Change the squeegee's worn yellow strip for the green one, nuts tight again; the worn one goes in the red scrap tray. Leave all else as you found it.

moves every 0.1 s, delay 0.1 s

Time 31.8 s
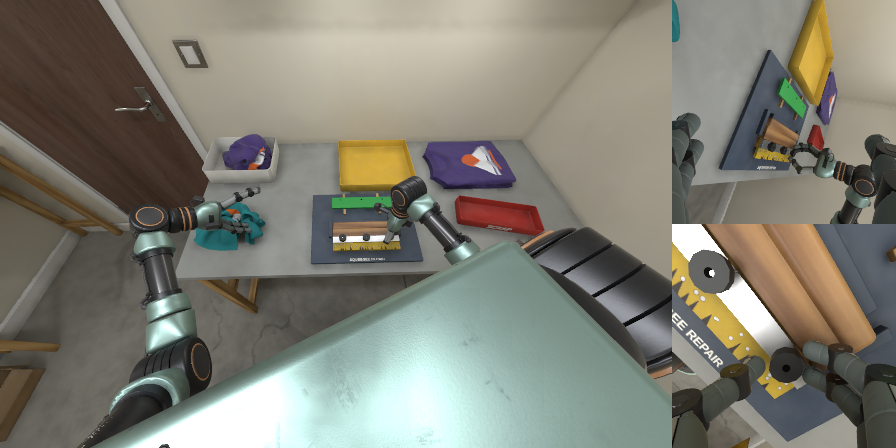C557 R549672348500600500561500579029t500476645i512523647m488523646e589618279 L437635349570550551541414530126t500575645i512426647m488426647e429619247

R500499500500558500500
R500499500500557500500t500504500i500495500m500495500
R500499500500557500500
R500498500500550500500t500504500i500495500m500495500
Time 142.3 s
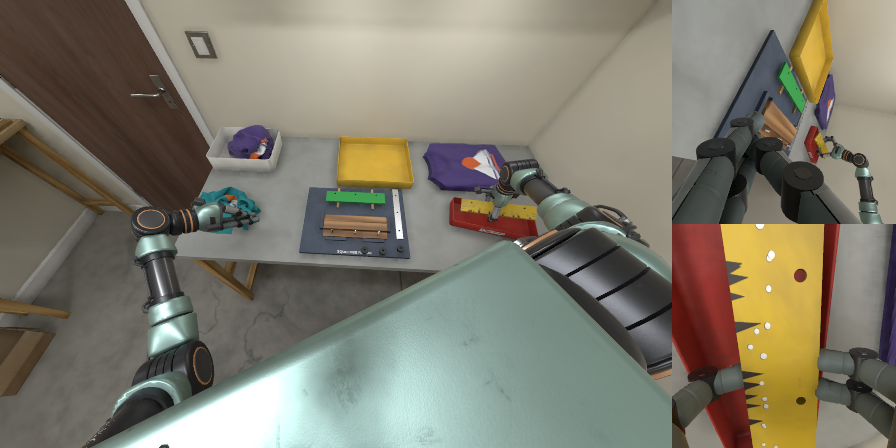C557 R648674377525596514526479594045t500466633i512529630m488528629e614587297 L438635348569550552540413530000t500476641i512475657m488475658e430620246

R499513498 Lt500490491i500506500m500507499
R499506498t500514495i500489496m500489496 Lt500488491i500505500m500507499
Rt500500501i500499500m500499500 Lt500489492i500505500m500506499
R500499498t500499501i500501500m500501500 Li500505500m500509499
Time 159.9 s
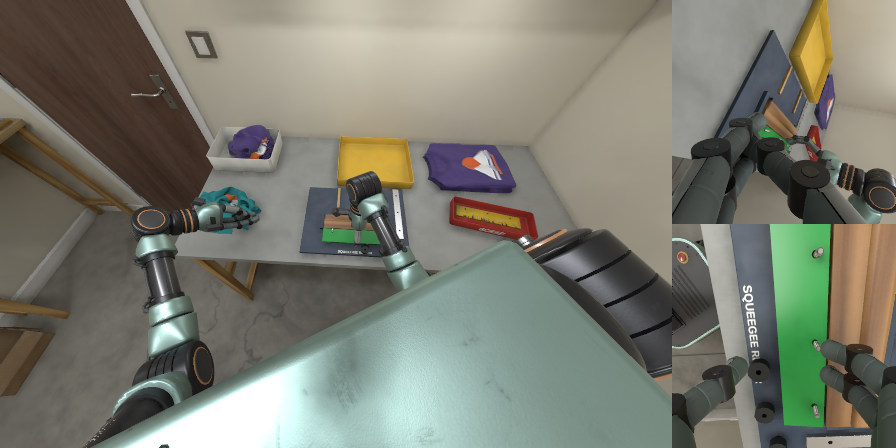C557 R519666346500600500506500600057t500462645i512537646m488537646e552628277 L438635348569550552540413530000t500475639i512477655m488480655e430620246

Rt500494502i500505502m500506502 Lt500493495i500505500
Rt500483504i500517503m500517503 Li500505500
Rt500473502i500524502m500524502 Lt500493494m500505500
Rt500471498i500530498m500530498 Li500506500
Rt500481497i500522497 Li500506500m500505500
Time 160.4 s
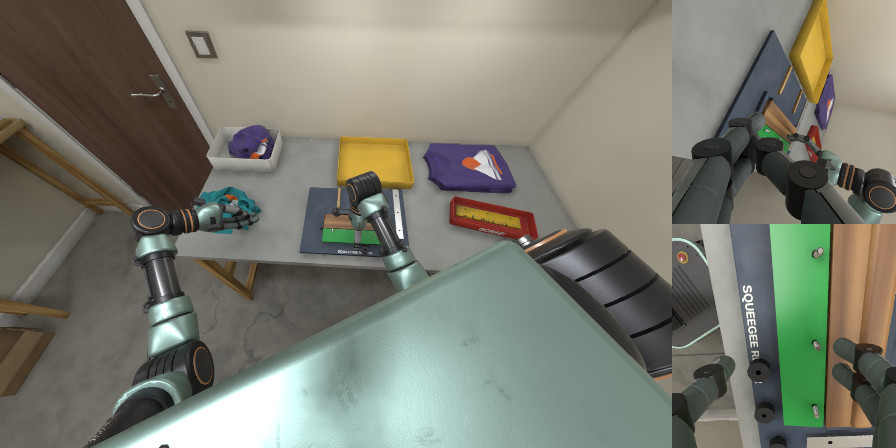C557 R519666346500600500506500600089t500446649i512552649m488552649e552628277 L438635348569550552540413530000t500474639i512476656m488480655e430620246

Rt500488497 Li500505500
Rt500495499 Li500505499
Li500506499m500505499
Li500505499
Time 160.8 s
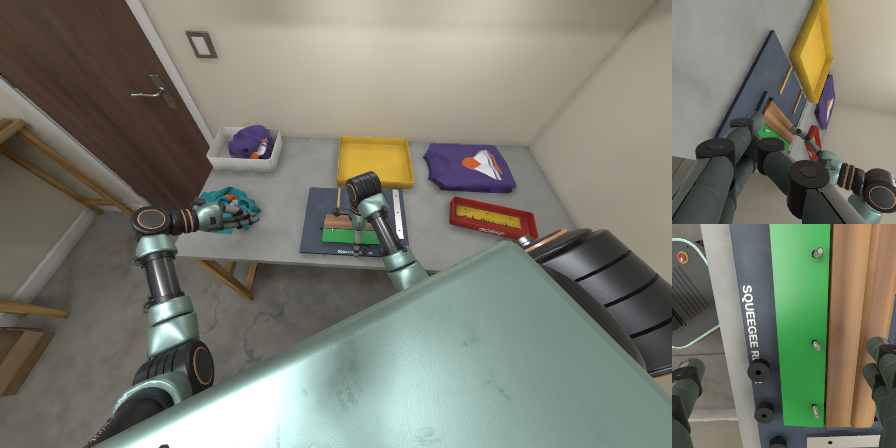C557 R519666346500600500506500600126t500425645i512574647m488573647e552628277 L438635348569550552540413530000t500475639i512476657m488480655e430620246

R501499500500499500500t500505500i500496500m500496500 Lt500493494i500506498m500505498
R507499504500493500500t500512500i500488500m500488500 Lt500493495i500505499
R514499509501486500500t500512500i500488500m500488500
R518500513501483500500t500510500i500489500m500489500 Lt500493495i500505500
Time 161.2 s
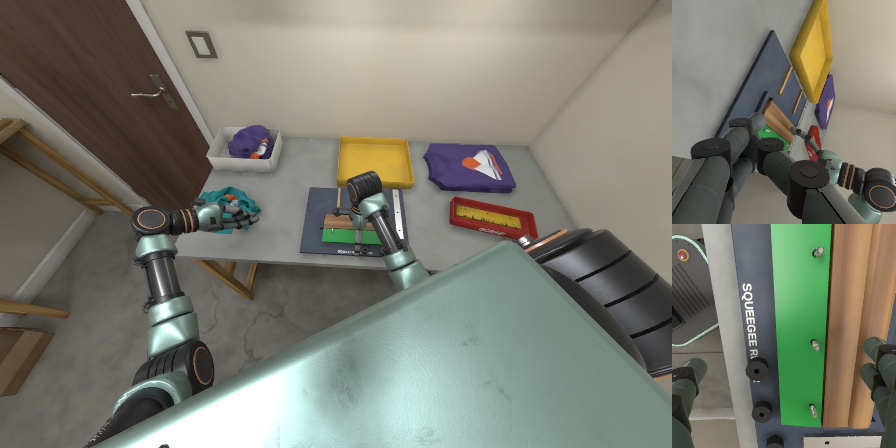C557 R521666348500600500499500600114t500433646i512565647m488565647e556627279 L438635348569550552540413530000t500474639i512476656m488480654e431620246

R519501514500482500500t500507500i500489500m500489500 Lt500493494m500505500
R520501514500480500500t500506500i500489500m500489500
R520501514500480500500t500505500i500489500m500489500
R519500514500481500500t500506500i500489498m500489497 Li500507499
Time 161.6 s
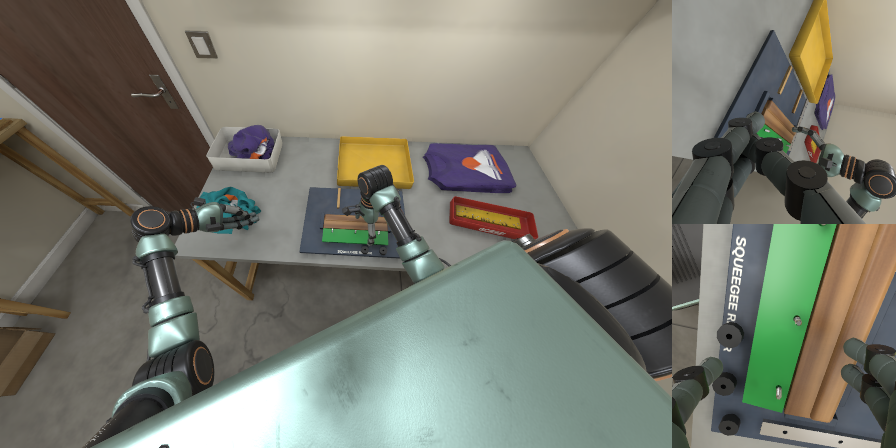C557 R528666353500600500474500597094t500442646i512553647m488553647e562625284 L438635348569550552540413530000t500474639i512475656m488480655e430620246

R519500514500481500500t500507499i500489493m500489492 Lt500493494i500505499
R519500514500480500500t500509500i500488488m500488487 Li500506499
R519501513500480500500t500509497i500488486m500488487 Li500505499
R519501513500481500500t500509494i500489490m500489491 Lt500493495m500505498
